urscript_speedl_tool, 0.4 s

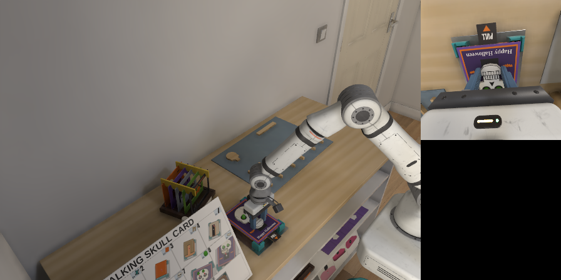R 122 999 834, 0 100 0, -73 0 -68, 45. Base. Camera 1049, -3 59 80, 100 5 0

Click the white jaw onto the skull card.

speedl(in_tool([0.000, 0.000, 0.016, 0.00, 0.00, 0.00]), a=5)
rq_move(116)
set_base([0.000, 0.000, 0.000])
